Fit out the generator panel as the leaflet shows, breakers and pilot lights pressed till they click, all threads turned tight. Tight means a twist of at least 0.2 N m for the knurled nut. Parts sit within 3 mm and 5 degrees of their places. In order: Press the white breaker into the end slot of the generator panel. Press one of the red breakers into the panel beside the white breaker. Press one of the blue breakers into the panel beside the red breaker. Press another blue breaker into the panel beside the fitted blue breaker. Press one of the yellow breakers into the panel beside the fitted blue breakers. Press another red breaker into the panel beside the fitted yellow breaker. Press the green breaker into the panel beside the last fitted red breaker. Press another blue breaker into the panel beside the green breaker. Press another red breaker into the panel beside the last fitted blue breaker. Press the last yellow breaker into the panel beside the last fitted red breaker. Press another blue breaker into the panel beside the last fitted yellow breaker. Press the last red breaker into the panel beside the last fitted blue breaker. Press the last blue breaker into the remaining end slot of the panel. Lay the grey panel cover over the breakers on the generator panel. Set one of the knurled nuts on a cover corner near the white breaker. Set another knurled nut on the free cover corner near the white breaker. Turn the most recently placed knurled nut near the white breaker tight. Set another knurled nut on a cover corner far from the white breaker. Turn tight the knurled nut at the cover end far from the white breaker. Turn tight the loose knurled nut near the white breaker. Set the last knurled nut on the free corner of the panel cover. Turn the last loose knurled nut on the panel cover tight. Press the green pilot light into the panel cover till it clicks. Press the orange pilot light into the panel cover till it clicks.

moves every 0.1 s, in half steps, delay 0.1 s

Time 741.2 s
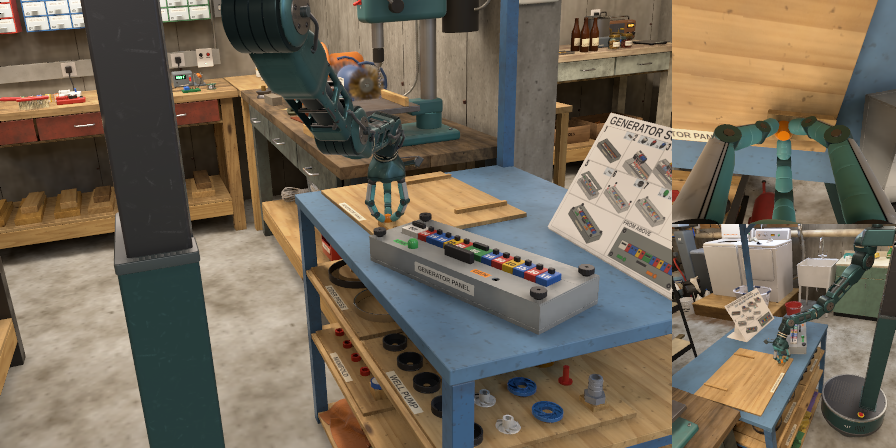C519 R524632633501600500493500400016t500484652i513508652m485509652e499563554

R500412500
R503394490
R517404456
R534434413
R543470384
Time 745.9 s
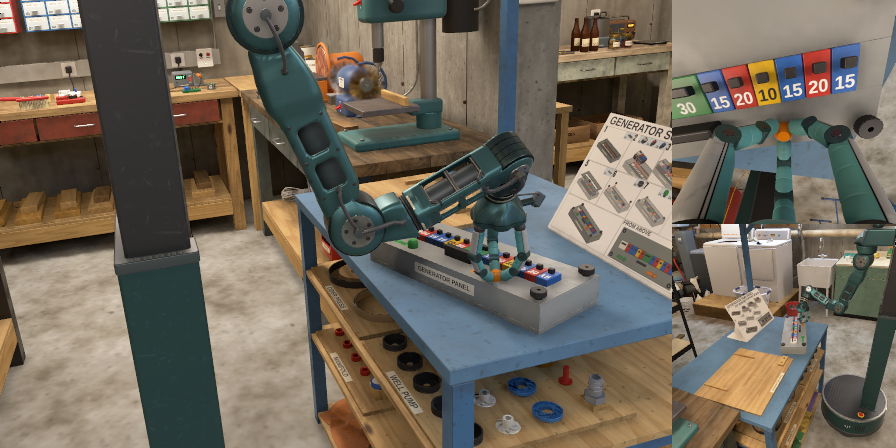C519 R566624523500600500495500400015t500484652i513508651m485509652e503588497

hold
R500502500t500498499i499499498m502499498
Rt500495498i504502499m496502499
Rt500495498i504502499m496502499
Rt500494498i504503499m496503499
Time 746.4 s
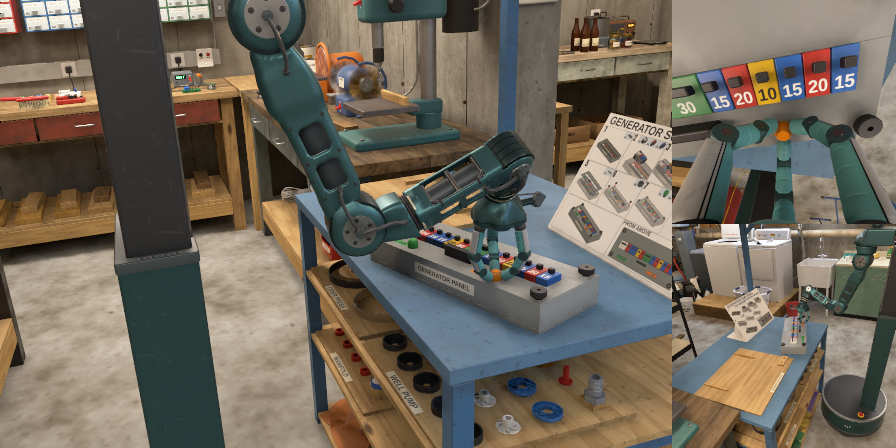C519 R566625523500600500495500400021t500481650i515509650m483510651e503588497

Rt500495501i506503500m494503500
R500500500t500497502i505503501m496502501
Ri503502502m498501502
Rt500500502
hold
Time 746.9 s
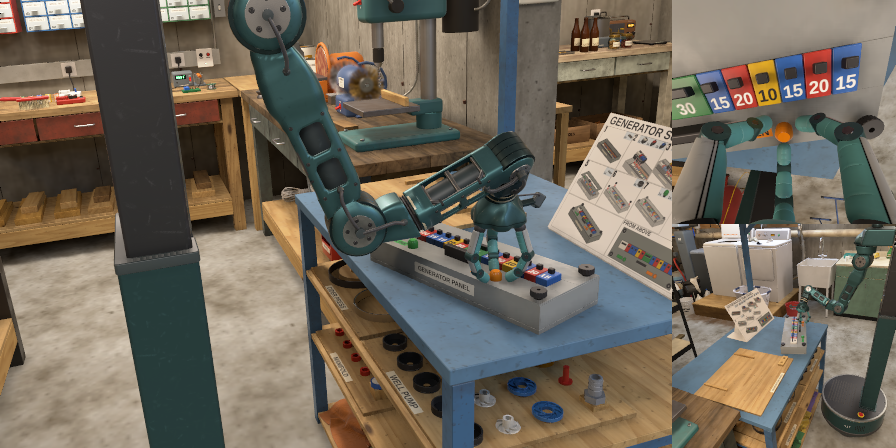C519 R566625523500600500495500400034t500475652i522513651m478513652e503588497

Rm501499502
Rt500499500m501499501
Rt500498500
R500498500t500497500i502501501m498501500
R502476500t500492500i507504501m492505499
R502446504500500498500t500488500i511506500m487507499
R497414528501500494500t500489500i511506500
